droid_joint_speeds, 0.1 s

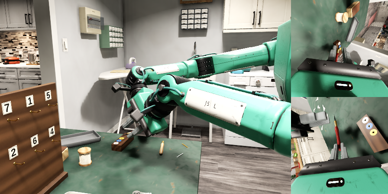R joints 78 -13 -85 48 -60 69 -11, 564 302 80, -41 61 -68, 73 -23 -64, 10. L joints 2 75 -7 122 59 -47 105, 569 404 100, 72 -24 -65, 59 -28 76, 22. Torso joints 581. Camera 279 975 339, 38 -90 -21, -92 -38 -1

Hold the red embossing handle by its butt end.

[0.00, 0.00, 0.00, 0.01, 0.00, 0.00, 0.01, 1.00, 0.23, -0.23, -0.22, -0.13, -0.12, -0.09, -0.10, 0.80, 0.000]
